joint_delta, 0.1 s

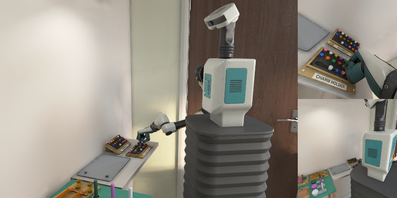R joints -27 31 107 -11 -40 61, 350 -409 861, 23 -2 -97, 86 -47 21, 0, tips 21 44 80, 17 46 124, 6 44 75, -10 40 66, -22 39 59. Torso joints 453. Base. Camera 451 1014 1445, -11 -98 -19, -99 11 0

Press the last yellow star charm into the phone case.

R508488473504511488500t500500500i500501501m500500501r500499500l500500500 B500500500
